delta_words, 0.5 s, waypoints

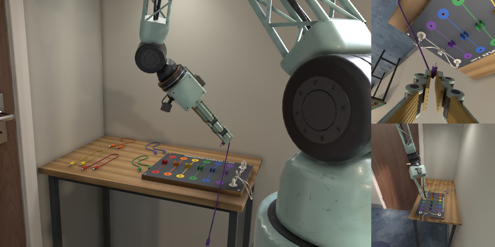R 132 317 1073, 67 72 18, -27 2 96, 9. Base. Camera 1284, 1 25 97, 100 -3 0

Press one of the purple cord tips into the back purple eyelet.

R right 32 down 70 away 95 tipaway 4 cw 4 tipright 14 close 4 B500500500
